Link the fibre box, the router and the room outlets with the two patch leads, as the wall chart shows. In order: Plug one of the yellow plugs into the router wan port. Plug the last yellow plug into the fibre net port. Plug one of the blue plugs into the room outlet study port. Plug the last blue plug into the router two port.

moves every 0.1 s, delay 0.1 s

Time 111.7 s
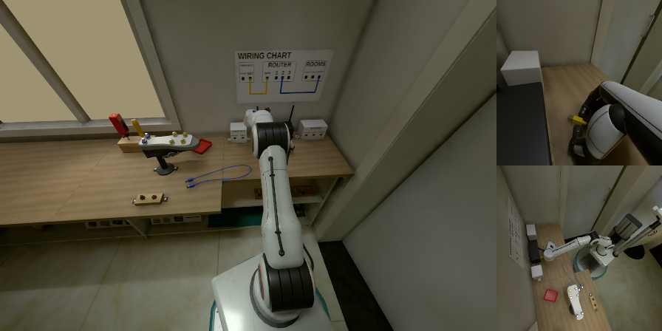C545 R550661453528588538581500441008t525546654i525589656m509561605r486557594l470555585e512571348

hold
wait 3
Ri500498500
Rt500504500i501495500
hold
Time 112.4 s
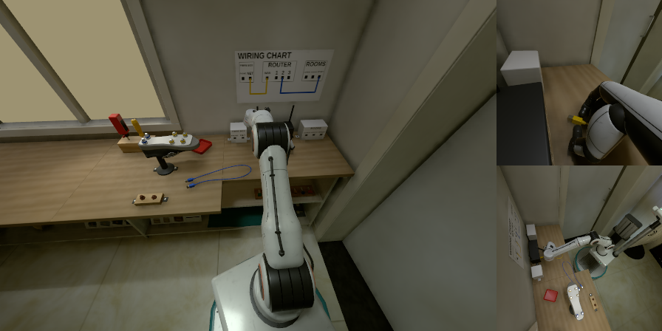C545 R550661453528588538581500441008t525545654i525588657m509561605r486557594l470555585e512571348

Ri501495500
Rt499503500i500495500
Rt500499500i499500500
Rt500504498i501494497m500500499r499501498l500500499
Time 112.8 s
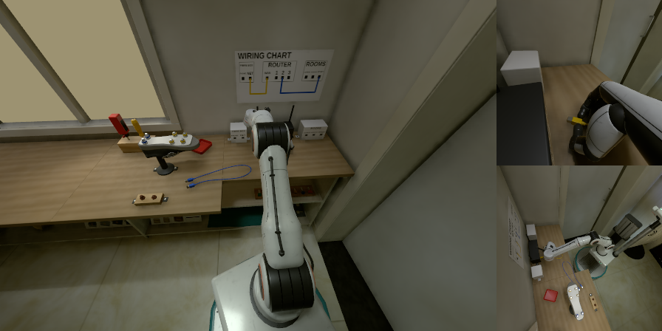C545 R550661453528588538581500441002t525549655i526583657m509561605r486557594l470555585e512571348

Rt501512494i502487493m500500496r500500496l500500497
Rt502517492i503483491m500500495r500500496l501500496
Rt501513495i502488495m500500495r500500496l501501496
R500500499t501509497i501493497m500500495r500500496l501501496
